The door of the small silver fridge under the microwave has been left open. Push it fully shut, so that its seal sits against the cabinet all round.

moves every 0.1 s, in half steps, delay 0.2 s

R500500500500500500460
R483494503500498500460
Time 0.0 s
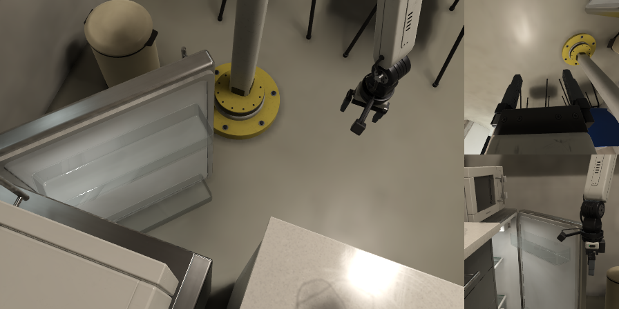C569 R589732367500600500406500534068

R454484511500496500460
R424474516500496500460
R404470519500494500472
R395468521498492500500
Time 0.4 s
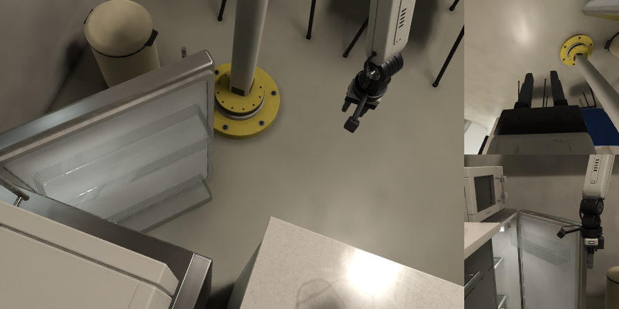C569 R580729369500600500405500532022

R391466523498492500500
R391466525500492500500
R391468525500492500500
R391470523500492500500
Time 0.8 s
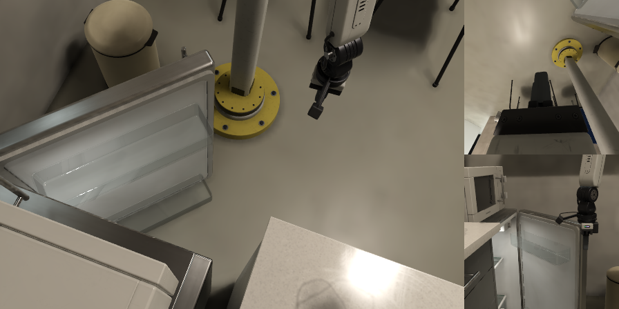C569 R557722373501600499404501527000

R391472523500494502500
R391474525500492502500
R389474524498492500500
R389476524498492500500
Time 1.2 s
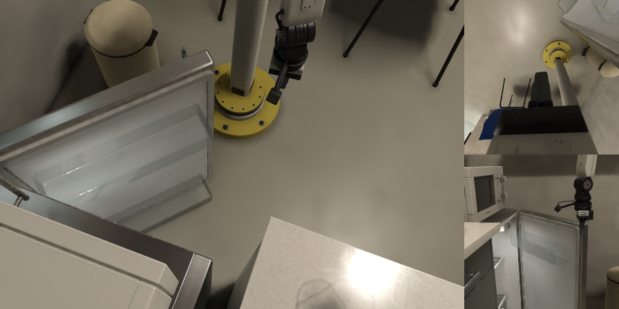C569 R534716378501600499402501522000

R389478524500492502500
R387480524500492502500
R387482524500492500500
R387486524500492500500
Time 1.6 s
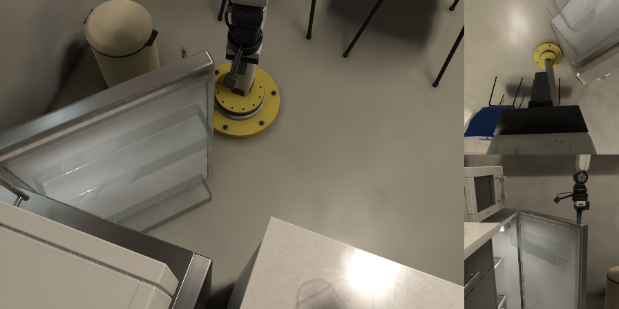C569 R511711383501600498401501516000

R387490524500492500500
R385496524500492502500
R385502524500492502500
R385514522500492500500
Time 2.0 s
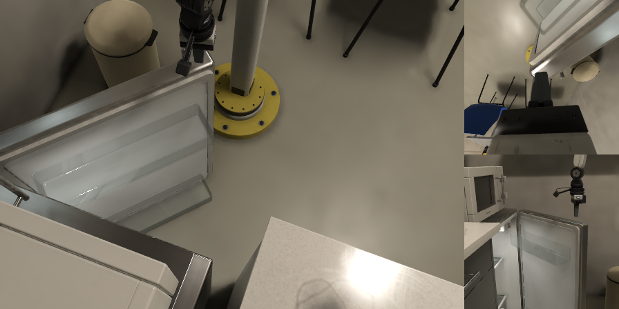C569 R485709389501600498401502510000

R387526520500492500500
R400542516500492500500
R419560511500494502500
R446568505500494502500
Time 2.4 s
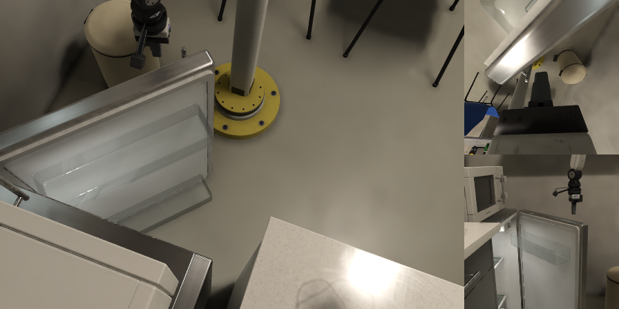C569 R465714392502600497400502505000

R472566499
R488548496500496500500
R496522497
hold
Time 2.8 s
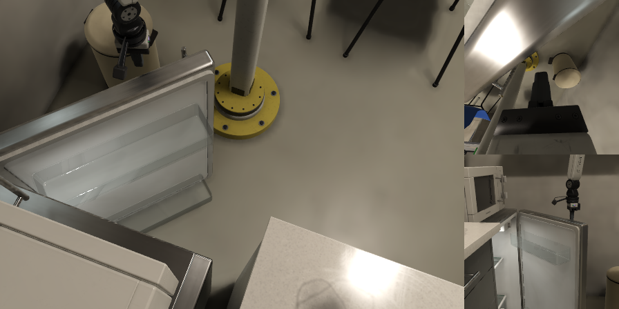C569 R457727392502600497400502501000

hold
R511500484498502502500
R522500465496504501500
R528500454496506501500
R529500446496508501500
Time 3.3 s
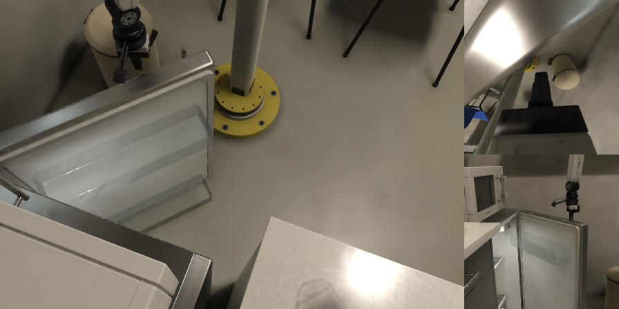C569 R459727390501600496400501502000

R533500436496508501500
R535500423493510503500
R535500411493510503500
R532500402491512503500
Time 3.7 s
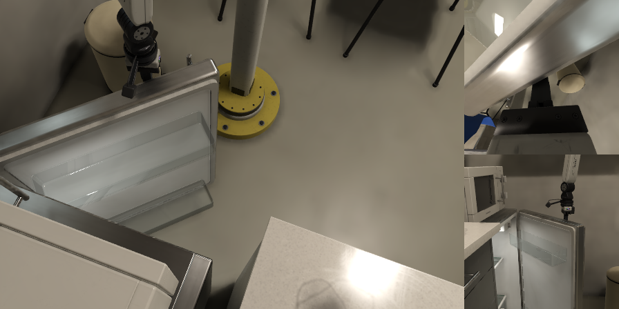C569 R465727378500600493400500508000

R529500395491512503500
R525498395492512501500
R520498394492512501500
R513500395492512501500
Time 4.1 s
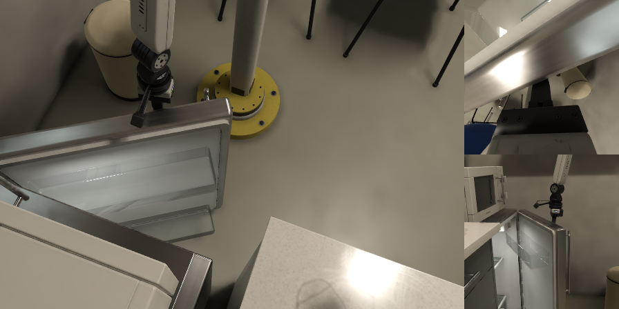C569 R472727358497599487401499516000

R508500392491512503500
R501498393491512503500
R496498400492510501500
R493498410492510501500
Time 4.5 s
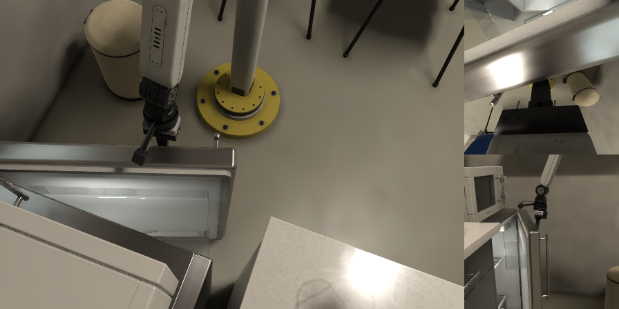C569 R475727336494598482403499525000

R492500424492508501500
R490500436494506501500
R490500452496506501500
R490500462496504499500
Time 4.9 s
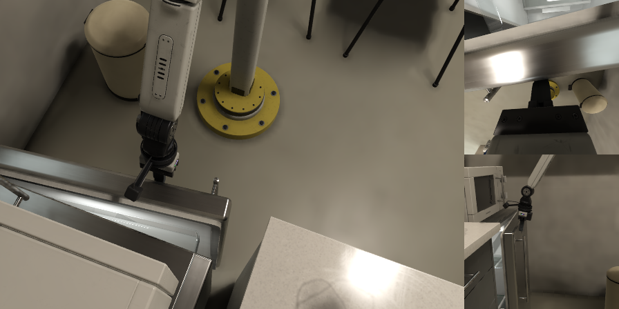C569 R474727318493597477405500531000

R492500472498502500500
R495502481498502500500
R498500489
hold
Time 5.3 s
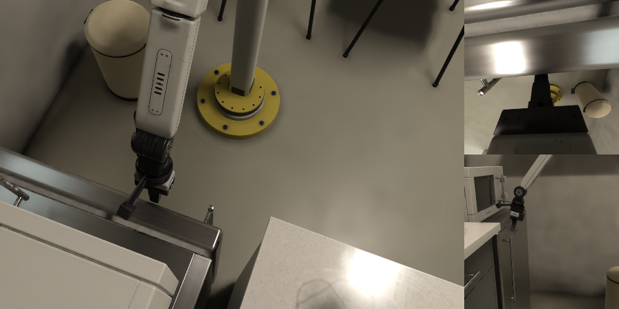C569 R472727310492597476406500533000

hold
R508494524504500501540
R518486550506500499540
R527476569509500495540
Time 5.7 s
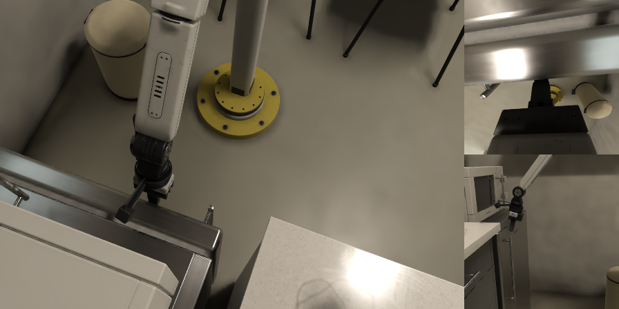C569 R472727310492597476406501534000

R528468578511500496540
R529462580513500496527
R528456576513500496500
R525454569511500496500
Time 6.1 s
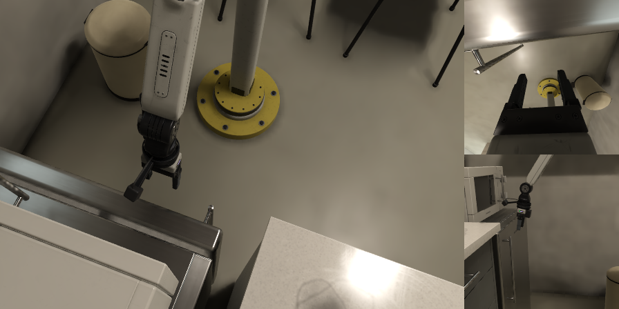C569 R477722324494598482406500534068

R523460558509500495500
R514476537507500497500
hold
hold
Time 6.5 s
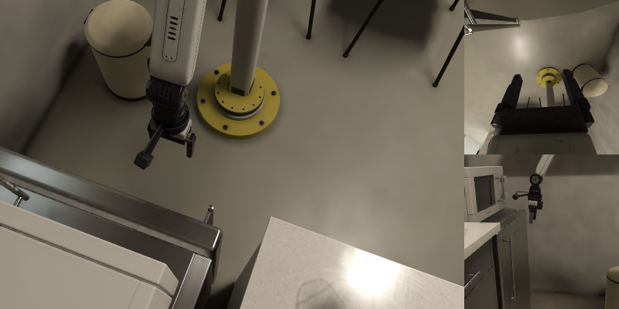C569 R482713338497599489406501534068

hold
hold
hold
hold
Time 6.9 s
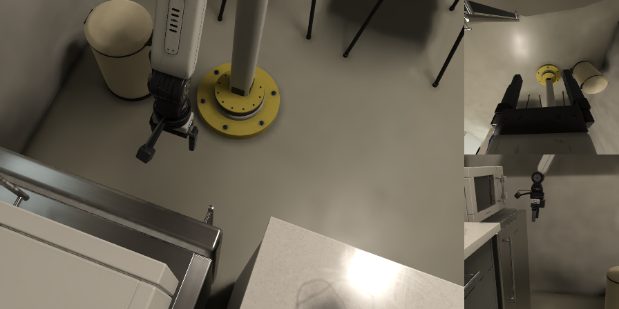C569 R482713339497599490406501534068

hold
hold
hold
hold
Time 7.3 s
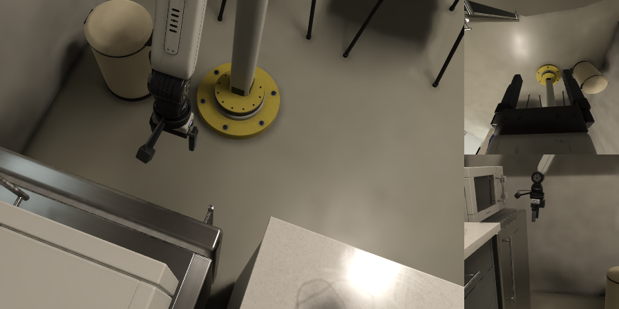C569 R482713338497599490406501534068

hold
hold
hold
hold
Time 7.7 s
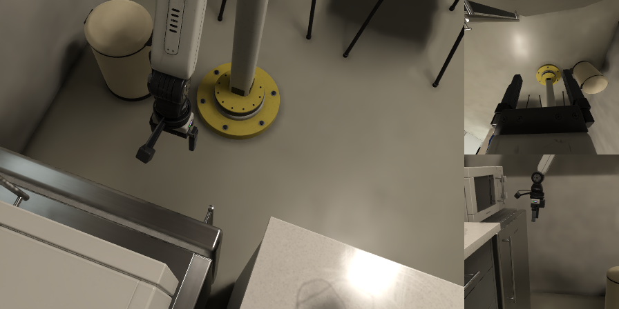C569 R482713338497599490406501534068

done
